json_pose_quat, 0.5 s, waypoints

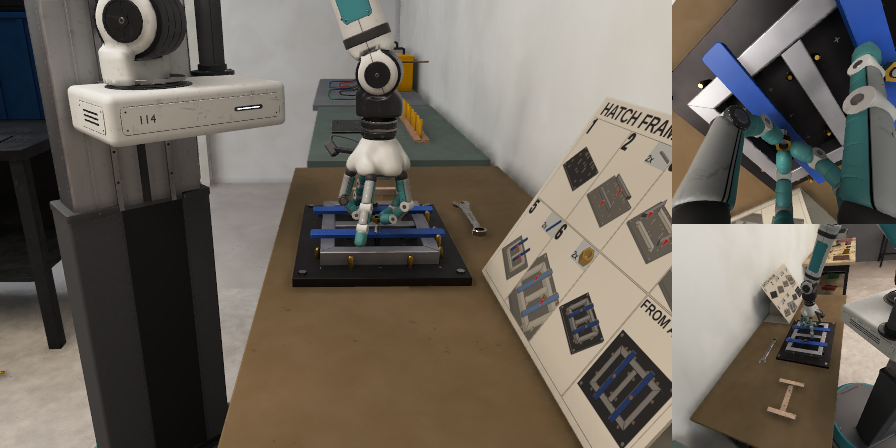R 369 257 925, 0 0 -100, 64 76 0, 14, tips 0 -15 132, 103 -33 138, 9 12 132, -9 12 132, -102 -33 139. Base. Camera 1029 -380 1255, -72 60 -34, 64 77 -1
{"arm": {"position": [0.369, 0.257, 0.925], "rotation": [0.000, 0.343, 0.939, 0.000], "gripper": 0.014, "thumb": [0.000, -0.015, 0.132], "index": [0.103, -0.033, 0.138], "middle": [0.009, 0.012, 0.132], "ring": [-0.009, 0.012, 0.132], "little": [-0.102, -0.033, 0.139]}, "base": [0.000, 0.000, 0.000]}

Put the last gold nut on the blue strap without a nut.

{"arm": {"position": [0.371, 0.257, 0.922], "gripper": 0.000, "thumb": [0.000, -0.013, 0.131], "middle": [0.006, 0.010, 0.130], "ring": [-0.007, 0.010, 0.131]}}
